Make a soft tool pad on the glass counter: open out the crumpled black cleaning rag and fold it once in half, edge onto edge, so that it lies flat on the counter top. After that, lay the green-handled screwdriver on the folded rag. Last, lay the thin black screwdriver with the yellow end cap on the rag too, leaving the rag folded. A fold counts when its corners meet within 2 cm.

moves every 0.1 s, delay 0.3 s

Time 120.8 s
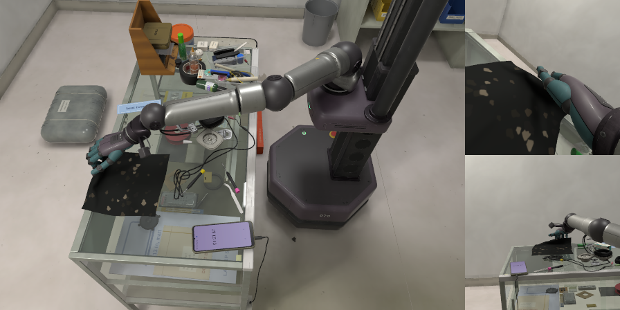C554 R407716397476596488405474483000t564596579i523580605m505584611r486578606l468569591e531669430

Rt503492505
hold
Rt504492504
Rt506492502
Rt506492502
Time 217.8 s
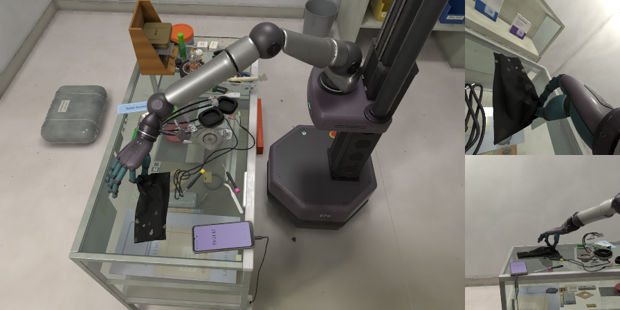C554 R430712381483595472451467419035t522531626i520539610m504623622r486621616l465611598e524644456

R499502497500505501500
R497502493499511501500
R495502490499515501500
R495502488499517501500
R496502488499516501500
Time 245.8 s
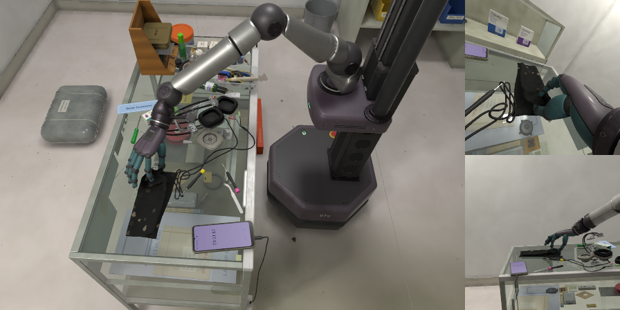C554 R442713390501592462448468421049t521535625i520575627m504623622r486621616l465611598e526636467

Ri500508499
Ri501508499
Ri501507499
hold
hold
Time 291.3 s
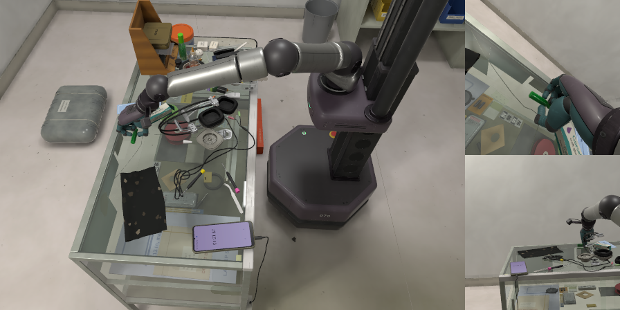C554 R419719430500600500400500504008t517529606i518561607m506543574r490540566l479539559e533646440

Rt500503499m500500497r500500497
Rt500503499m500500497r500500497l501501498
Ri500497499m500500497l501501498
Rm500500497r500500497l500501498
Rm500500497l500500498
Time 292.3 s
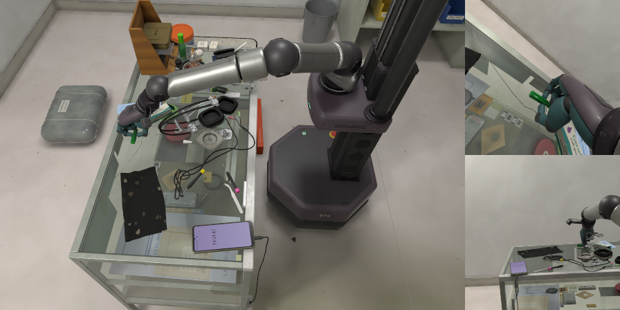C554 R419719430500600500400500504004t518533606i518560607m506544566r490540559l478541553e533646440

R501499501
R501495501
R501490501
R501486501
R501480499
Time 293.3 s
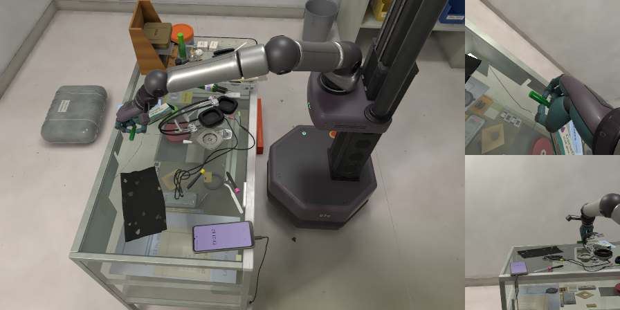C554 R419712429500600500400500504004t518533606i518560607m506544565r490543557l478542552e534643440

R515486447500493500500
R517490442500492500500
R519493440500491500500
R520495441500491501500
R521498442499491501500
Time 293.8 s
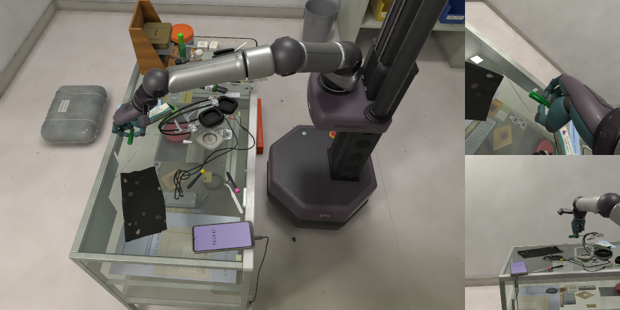C554 R423704413500600500400500497004t518533606i518560607m506544565r490543557l478542552e537644436

R522501444499492502500
R524503445499492502500
R524504447499492502500
R525505447499492503500
R525506448499492503500
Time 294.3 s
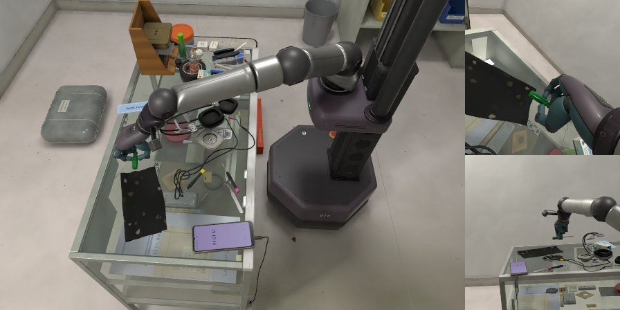C554 R430704391499600500401499485004t518533606i518560607m506544565r490543557l478542552e541647430

R523506452499493502500e510516484
R520504459499494502500
R515502471
R509501483
hold
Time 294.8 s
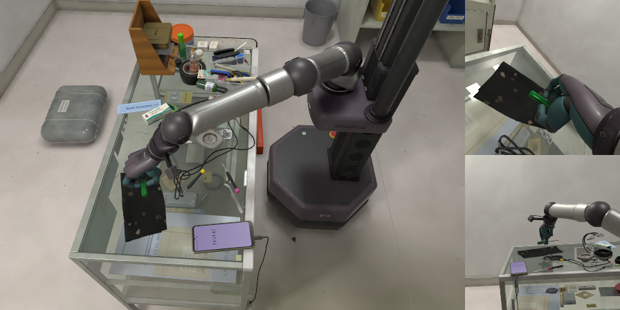C554 R439706371496600499403495475004t518533606i518560607m506544565r490543557l478542552e545651424

R502499498500499500500
hold
hold
hold
R501508501
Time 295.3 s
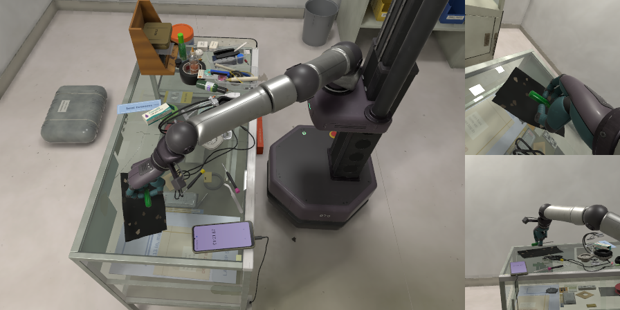C554 R441707366495600499404495473004t518533606i518560607m506544565r490543557l478542552e546652423

R501516501500500499500
R501524501
R501526501
R501523501500500499500
R501518501
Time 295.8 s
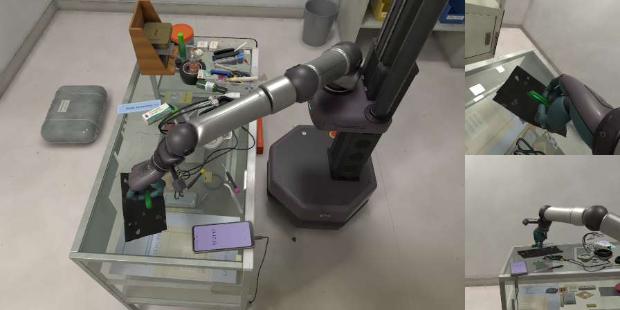C554 R441710366496600499404496473004t518533606i518560607m506544565r490543557l478542552e545654422

R501511501
hold
hold
hold
hold
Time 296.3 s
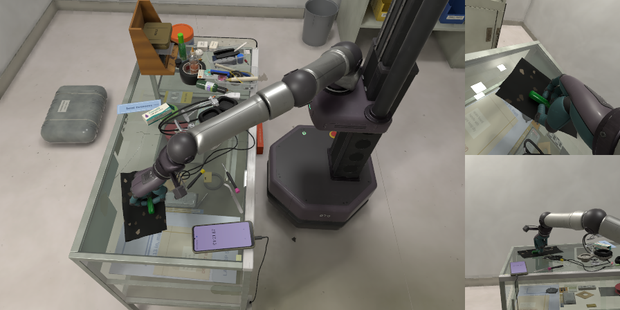C554 R441718366497600499404497473004t518533606i518560607m506544565r490543557l478542552e545656422

Ri500498499
Rt500499500i500499500
Rt500497501i500502500
Rt500495501i500504500
Rt500495501i500505500
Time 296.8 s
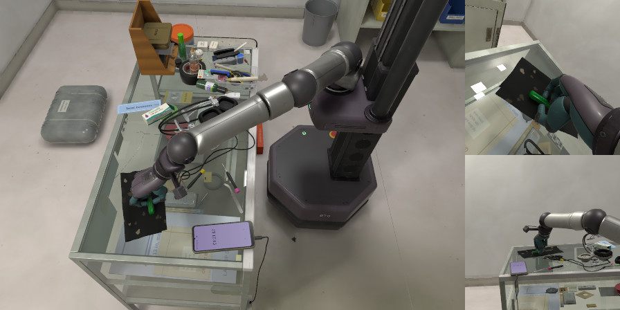C554 R441718366497600499404497473005t518532606i518561607m506544565r490543557l478542552e545656422

Rt500497499m500499502r500500502l500500502
Ri499502500m500499505r500498503l500498504
Ri499501500m500499507r500497504l500499503
Rm500500506r500499503l501498504
Rm500500505r500500502
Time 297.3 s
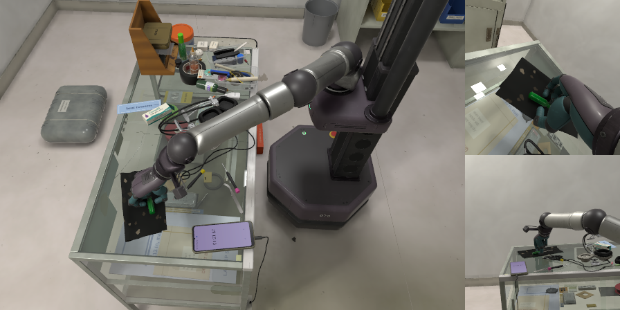C554 R441718366497600499404497473013t518527606i518566607m506543567r490542559l478541554e545656422

Rr500500502l501499503
Rr500500502
R501495501r500500502l500500502
R501488501r500500502
R501481501r500500502
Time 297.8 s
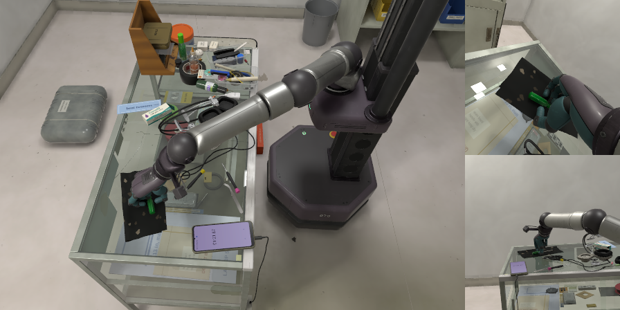C554 R441718366497600499404497473013t518527606i517567607m506543574r490540563l479539559e545656422

R501476501
R501475501
R501475501
R501479501
R501486502
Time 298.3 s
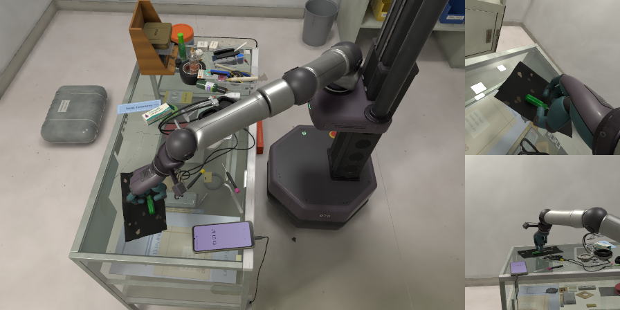C554 R441712366497600499404497473013t518527606i517567607m506543574r490540566l479539560e545654423

hold
hold
R501498501
hold
hold
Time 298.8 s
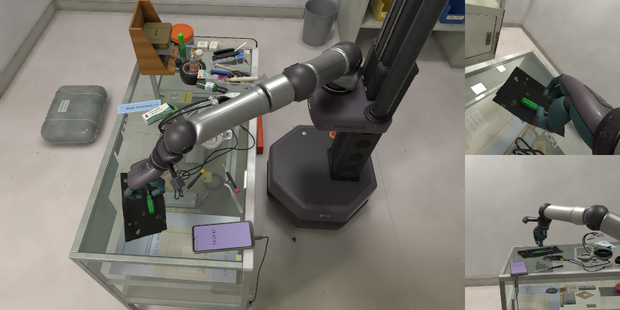C554 R441707366497600499404497473013t518527606i517567607m506543574r490540566l479539560e544653423

R508498505500507500500t499501500i500499500
R515498510500513501500t500504499i501497499m500500498r500500498l500500498
R523497515500519501500t500501500i500499500m500501500r499500500l501500500
R527496517500522501500t500503499i500497499m500500499r500500499l500500499
R528497519500524501500t500499501i500500501m500500501r500500501l500500501
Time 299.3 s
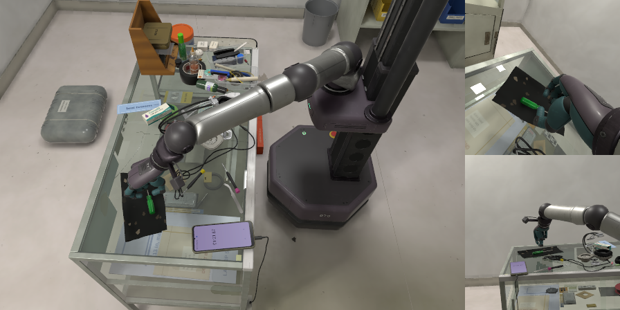C554 R442707367497600499402497478011t517528606i518566607m506543574r490540565l479539560e547652422

R528497519500525501500t500502500i500497500m500500499r500500499l500500499
R529499519501525501500t500500501i500500501m500500501r500500501l501500500e534502482
R529500518501525501500t500503499i500497499m500500499r500500499l501500499e531506483
R529503517501525501500t500500501i500501500m500500501r500500501l500500501e529509484
R528504517501525501500m500500501r500500501
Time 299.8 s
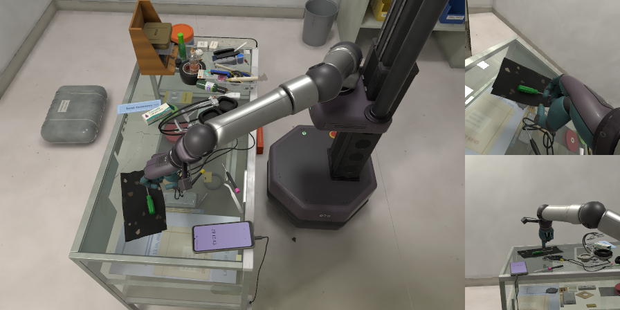C554 R452706374495600500401495509008t517530606i518563607m506543573r490540565l479539559e561647416

R528506516501525501500t500499501
R528507516501525501500
R528508514500524501500
R525508513501521501500
R518505510501515501500
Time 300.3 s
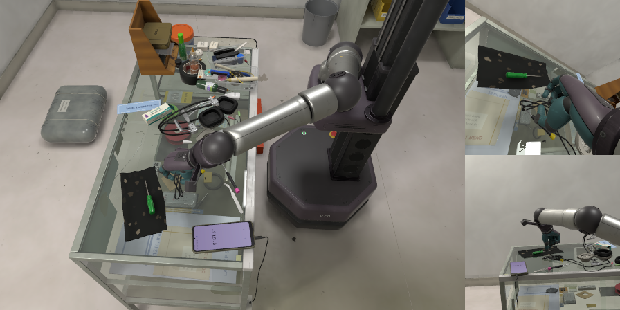C554 R463708380494600503409494541008t517530607i518564607m506543574r490540566l478539560e571650410

hold
hold
hold
hold
hold
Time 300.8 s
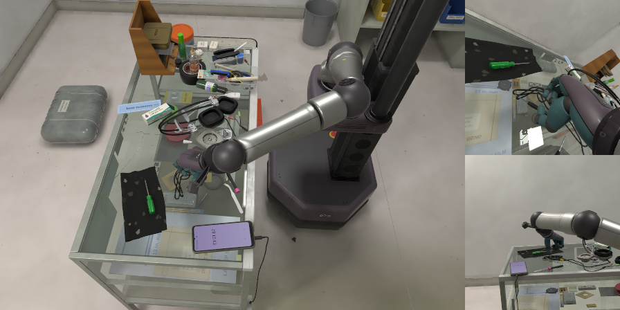C554 R469710383494600504419492558008t517530607i518564607m506543574r490540566l478539560e576653408

R502507500
R502515500501500501500
R503521500501500502500
R502521500
R502518500
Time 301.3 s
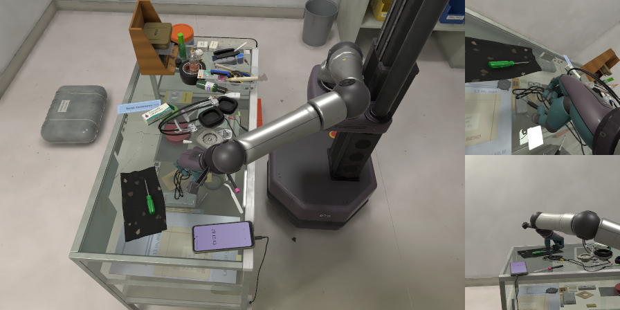C554 R470712383494600505419492558008t517530607i518564607m506543574r490540566l478539560e576653408

R501514500
R501509501
hold
hold
hold
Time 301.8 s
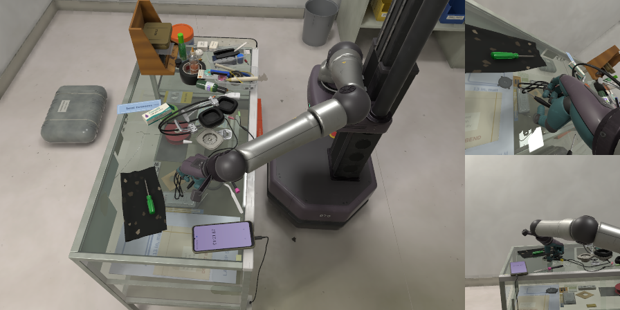C554 R470719383492600506419490558008t517530606i518564607m506543574r490540566l478539560e577657406

Rt500504501i500496501
hold
Rt500504501i500495500
Ri501494500
Ri501494500
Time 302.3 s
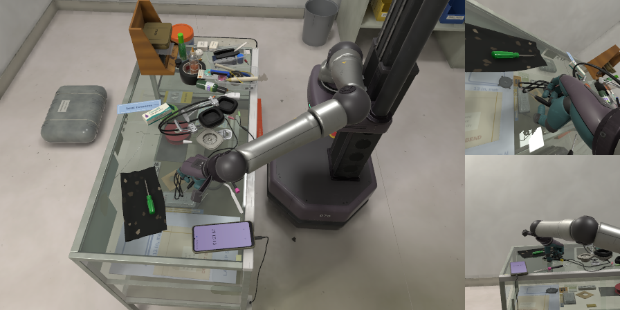C554 R470719383492600505419491558003t517534606i518562608m507543574r490540566l478539560e577657406

Rt500497501i500499500
Rt500500499i500497498m500500499r500500499l500500499
Rt501503498i501495497m500500497r500500497l501500497
hold
Rm500500497r500500497
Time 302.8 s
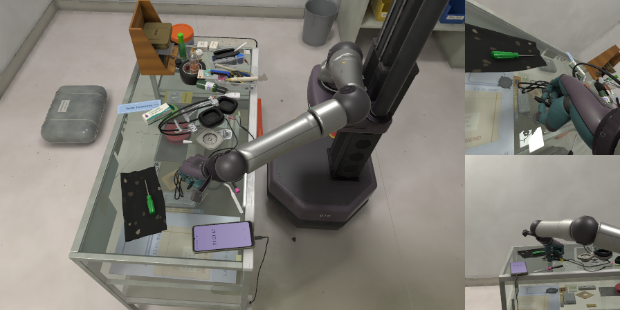C554 R470719383492600506419490558001t517535606i518558608m507543574r490540566l478539560e577657406

Rt500503500m500500497r500500497l501500497
Rm500500497
Rm500500497r500500497
Rm500500497l500501498
hold
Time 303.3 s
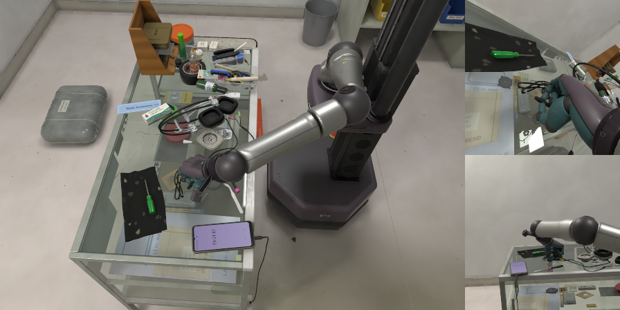C554 R470719383492600506419490558000t518535605i519556608m507543569r490540561l479539555e577657406

Rm500501498r500501498
hold
Rm500501498l500501499
Rr499501499
hold
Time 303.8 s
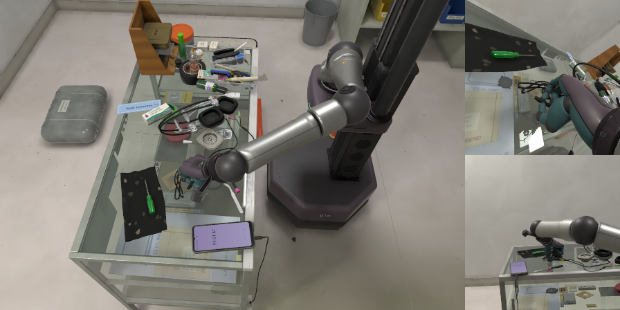C554 R470719383492600506419490558000t518535605i519556608m507544565r491541558l479540553e577657406

R501499500502500499500
R501497500506500496500
R501495502508500494500
R503493504508500494500
R505493507506500495500
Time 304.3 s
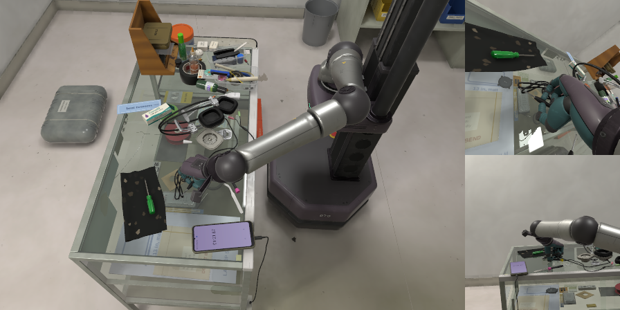C554 R470719383493599507419490558000t517535605i519556608m507545564r490541557l478541552e576657406

R508494511
R509493513501500500500
R510491513498500502500
R509486512495500504500e523486500
R508481510492500506500e525483501
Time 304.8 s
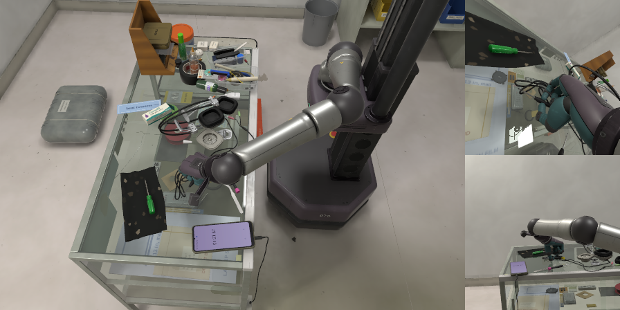C554 R472717386499599515419491557000t517535606i519556608m507545564r490541557l478541552e574657407

R505481507492500506500
R503486505
hold
hold
hold
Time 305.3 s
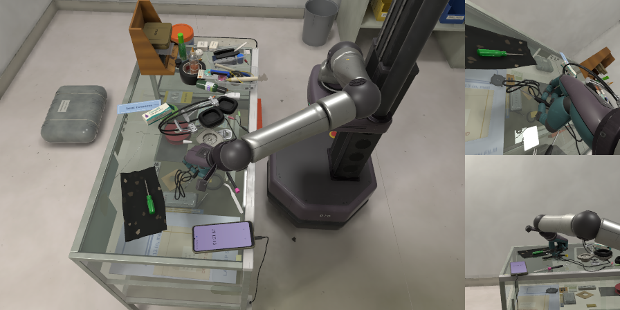C554 R474711389493600507419490558000t517535606i519556608m507545564r490541557l478541552e583651407

hold
R491496498499495500500
R480493495499489500500
R467489493499482500500
R459488491500477500500
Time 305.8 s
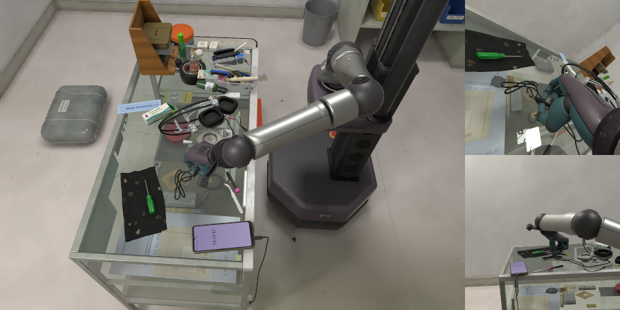C554 R474711389492600506419490557000t517535606i519556608m507545564r490541557l478541552e583650407

R455488489500474500500
R454491488499474500500
R454494487499474500500
R456497487499473500500
R457500486499473500500
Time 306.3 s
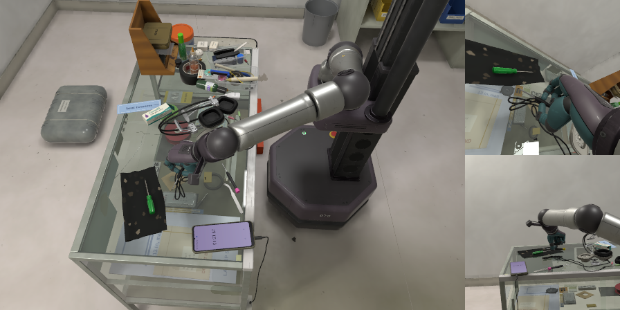C554 R459707385492600504406491532000t517535606i519556608m507545564r490541557l478541552e571647412

R458503485499473500500
R459505484499473500500
R459507484499473500500
R462506485499475500500
R467506487499479500500
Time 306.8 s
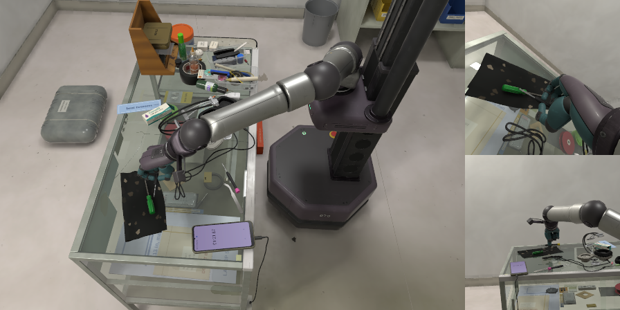C554 R442708379492600500400492497000t517535606i519556608m507545564r490541557l478541552e553647420

R478503492499485500500
R488501496
hold
hold
hold
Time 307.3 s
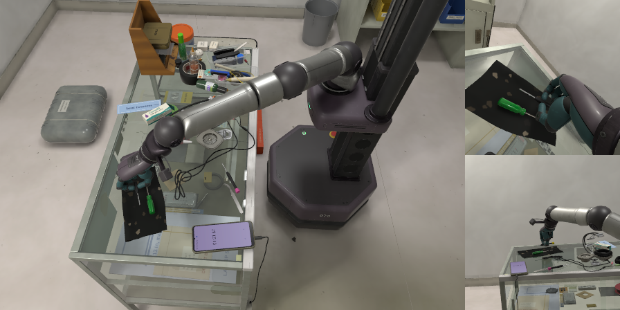C554 R430710374493600498404493472000t517535606i519556608m507545564r490541557l478541552e537656428

R501499501
R501500501
R501506501500501500500
R500512501500503499500
R500516501
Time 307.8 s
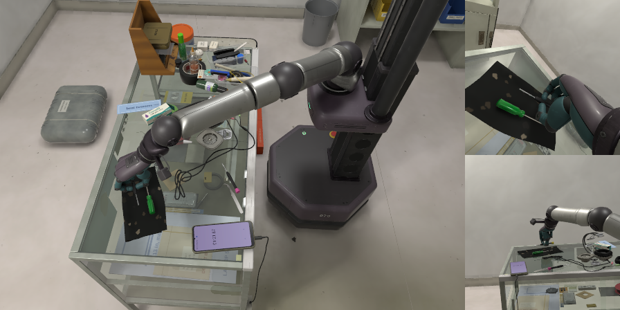C554 R429710374493600498405493471000t517535606i519556608m507545564r490541557l478541552e536656429

R500516501500503499500
R500515501
R501512501
R501507501
hold
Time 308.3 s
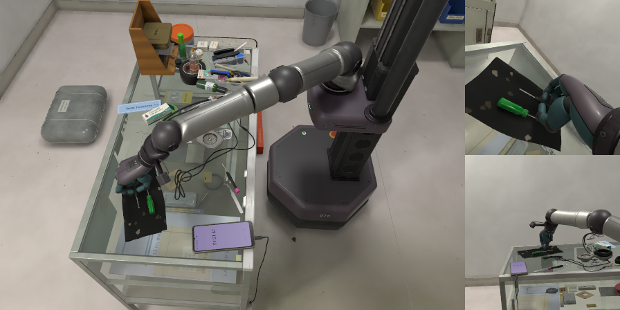C554 R429716374494600498404494474000t517535606i519556608m507545564r490541557l478541552e536660428

hold
R501500501
hold
hold
Rt500502499i500498499
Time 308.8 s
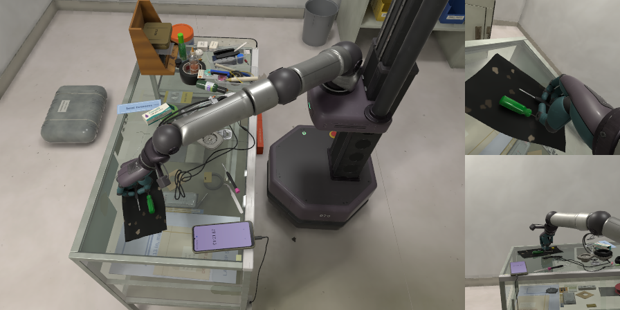C554 R429718374494600498404494474000t517535606i519556608m507545564r490541557l478541552e536660428

Rt501500500i500499500
Rt500498500i500502500
Rt500495502i500504500
Rt500496500
hold
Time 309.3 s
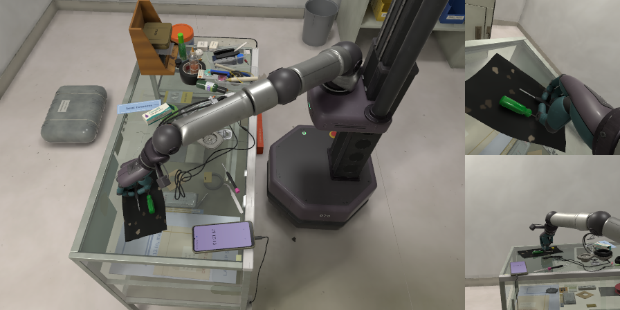C554 R429718374494600498404494474001t517534606i519557608m507545564r490541557l478541552e535661428

Rt500498499i500501500
hold
hold
hold
hold
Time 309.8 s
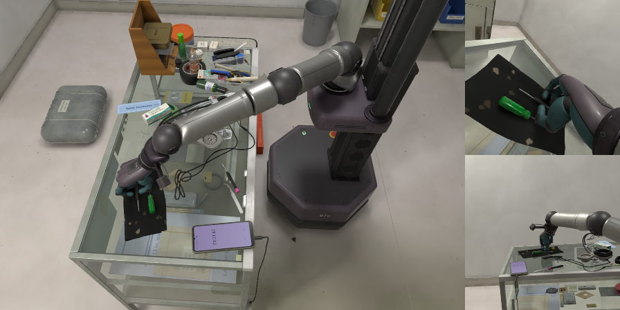C554 R429718374494600498404494474007t517530606i519561608m507545564r490541557l478541552e535661428

hold
R501498501t500499501
R501493501
R502487501
R502480501
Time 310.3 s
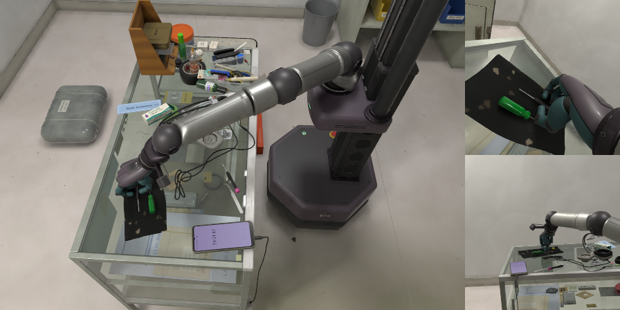C554 R429718374494600498404494474007t517530606i519561608m507545564r490541557l478541552e535661428

R503474502t500501500i500501500m500500501
R504471503t500502500i499502500m500499505r500498503l500500502
R504475503m500499507r500499506l500499503
R504483502m500499507
Rm500500505r500500504
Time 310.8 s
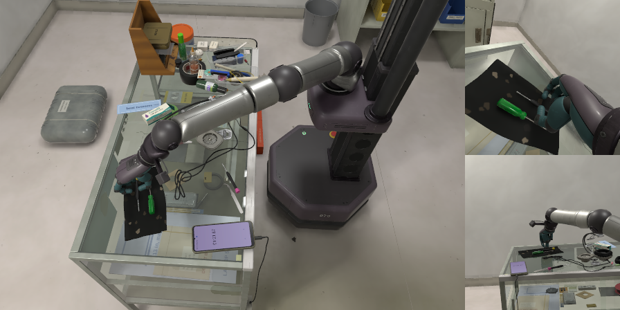C554 R429711374494600498404494474007t517530606i518562608m507544565r490541558l478541553e536657429

R502496501l500500502
Rm500500502r500500502
Rr500500502
R501499501l500500502
R503493502t499489501i498512499
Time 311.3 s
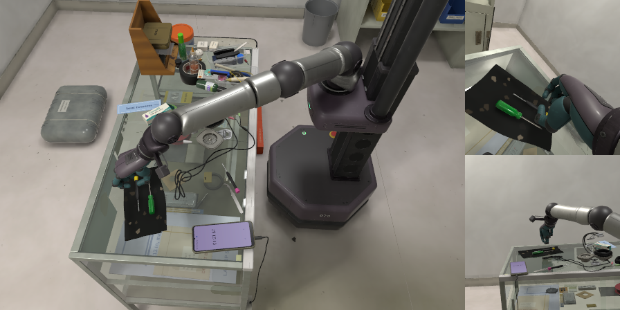C554 R430707375494600498404494474006t517531606i518563608m507543573r490540564l478540557e537655429

R506483504501501499500t498483507i497522510
R511472507501502499500t499479514i497530517l501500501e510486498
R516463509501503499500t499471516i499528515
R524458513500503499500t499474510i501517506l501499501
R534457517500504498500t500482502i501507500
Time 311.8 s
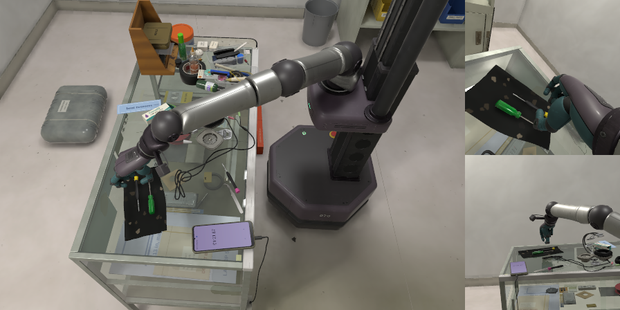C554 R431703375495600499403495475033t516516614i514585619m507543574r490540566l478540559e538653429

R544458521500504498500t500492498i501504498
R551461523501505497500
R555462525501504497500
R556463525501504497500
R551467524501504498500
